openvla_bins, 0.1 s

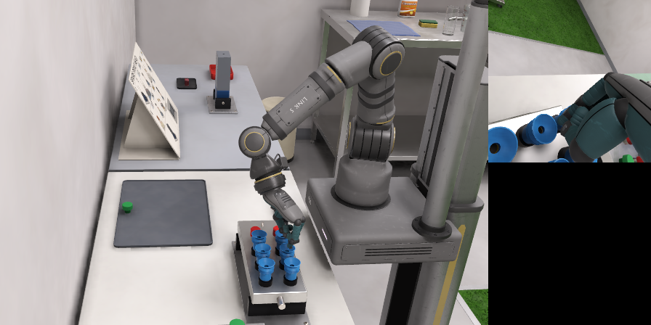R 90 164 1171, -6 89 45, 65 37 -66, 0, tips 17 37 67, 14 45 106, 5 37 63. Base. Camera 812, 5 -89 -45

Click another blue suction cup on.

128 134 124 128 128 128 0 128 128 128 128 127 128 128 128 128 128 128 128
